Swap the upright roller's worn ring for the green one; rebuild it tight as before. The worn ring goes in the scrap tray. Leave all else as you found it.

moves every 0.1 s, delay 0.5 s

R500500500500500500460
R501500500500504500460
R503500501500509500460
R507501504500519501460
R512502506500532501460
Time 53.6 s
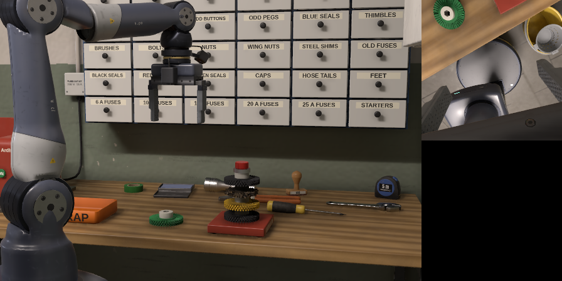C507 R482529577500600500591500458110e418471522

R517503509500543500500
R520504511500550499500
R522505512500553500500
R523505512500554500500
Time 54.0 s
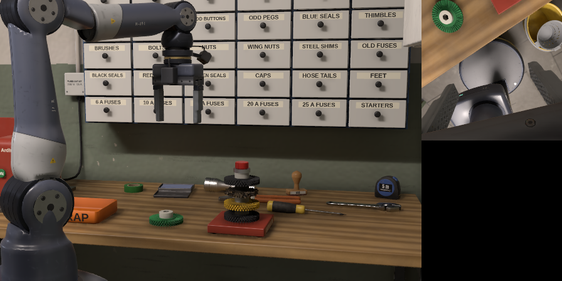C507 R483529577501600500588500452091e419471523

R523504512500554500500
R523504512500554500500
R524505513500555500500
R524505512500554500500
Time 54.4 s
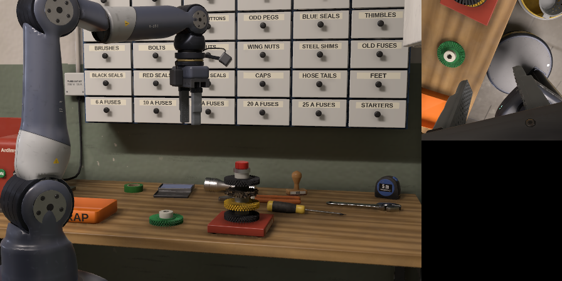C507 R490530581500600500545500411055e425472528

R523506512500554499500
R523507512500555499500
R522508512500555500500
R522509512500555500500
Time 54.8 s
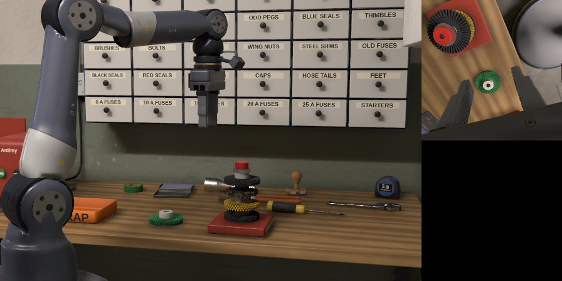C507 R500532587500600500465500406051e434474535

R520510511500551500500
R517511509500544500500
R512511506500535499500
R506510503500524499500
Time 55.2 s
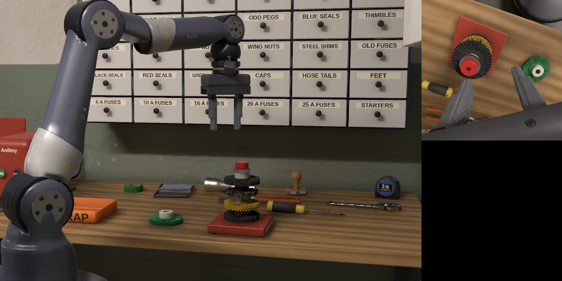C507 R511535593500600500404500471051e443477541

R501507500500512500500
R500505499
hold
hold
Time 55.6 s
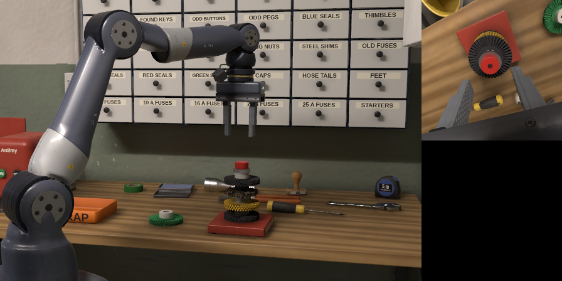C507 R520540598499600500409499542051e452482547

hold
R500500500
R500501500500500500496
R499507500500502500500
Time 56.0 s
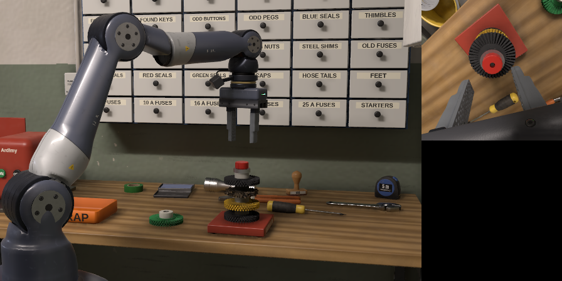C507 R521543598500600500417500556051e453483548

R499513500500505500500
R499520500500506500500
R499525500500506500500
R499525500500506499500
R500521499500505499500
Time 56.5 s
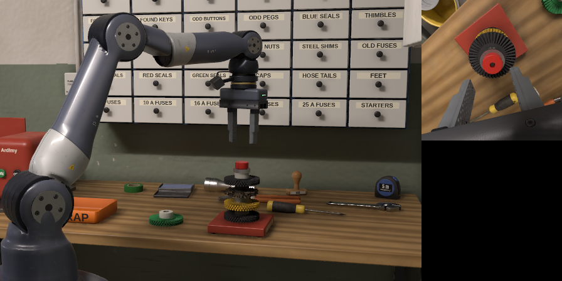C507 R521543599500600500417500556047e454483548

R500513499
R500506499
R499502500
hold
